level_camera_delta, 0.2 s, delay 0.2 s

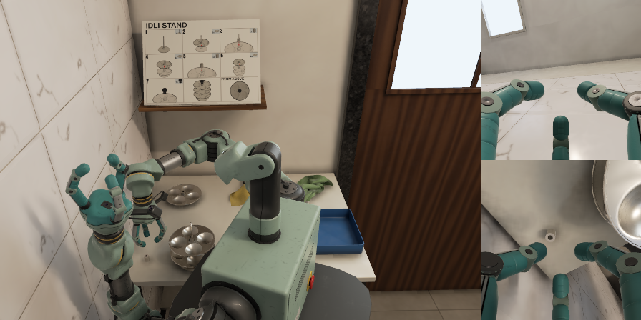R -312 856 954, -2 100 0, 46 1 -89, 34, tips 0 -25 147, 22 12 146, -22 12 147. L -240 349 558, 19 -96 -22, 35 -15 93, 40, tips 0 28 146, 24 -14 147, -24 -14 146. Base. Camera 959, -1 51 86, 100 2 0

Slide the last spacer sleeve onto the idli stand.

R483543505500492502500i499500500m500500500 L499500500500500500501t500500501i500500500m500500500 B500500500
